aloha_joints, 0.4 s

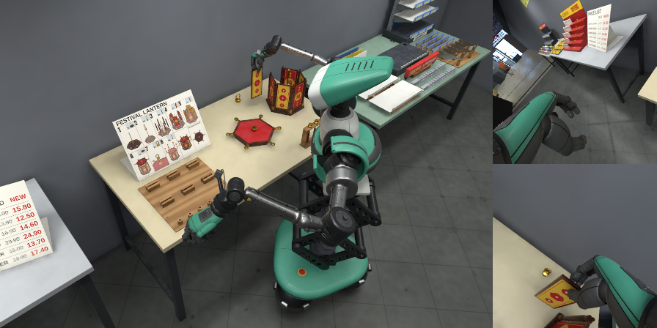R joints 127 104 -104 98 64 -73 35, 420 -634 229, 1 0 -100, 75 -66 0, 2, tips 15 39 124, 24 55 125, 6 55 125, -10 43 56, -22 42 51. L joints 126 87 -94 91 74 -81 28, 497 552 328, 0 0 -100, -90 -45 0, 42, tips 15 -19 125, 24 -75 126, 7 -75 125, -10 -40 66, -21 -39 59. Torso joints 223. Base. Camera 312 1236 1323, 6 -72 -69, -99 -10 3
[2.195, 1.517, -1.636, 1.581, 1.289, -1.408, 0.492, 0.43, 0.015, -0.019, 0.125, 0.024, -0.075, 0.126, 0.007, -0.075, 0.125, -0.010, -0.040, 0.066, -0.021, -0.039, 0.059, 2.216, 1.824, -1.817, 1.703, 1.120, -1.276, 0.616, 0.02, 0.015, 0.039, 0.124, 0.024, 0.055, 0.125, 0.006, 0.055, 0.125, -0.010, 0.043, 0.056, -0.022, 0.042, 0.051, 0.223, 0.000, 0.000, 0.000]

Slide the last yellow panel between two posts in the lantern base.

[2.194, 1.518, -1.637, 1.582, 1.289, -1.406, 0.492, 0.43, 0.015, -0.019, 0.125, 0.024, -0.075, 0.126, 0.007, -0.076, 0.125, -0.010, -0.040, 0.066, -0.021, -0.039, 0.059, 2.232, 1.815, -1.823, 1.423, 1.210, -1.179, 0.348, 0.00, 0.016, 0.050, 0.120, 0.022, 0.050, 0.123, 0.005, 0.049, 0.123, -0.011, 0.042, 0.056, -0.021, 0.041, 0.052, 0.223, 0.000, 0.000, 0.000]
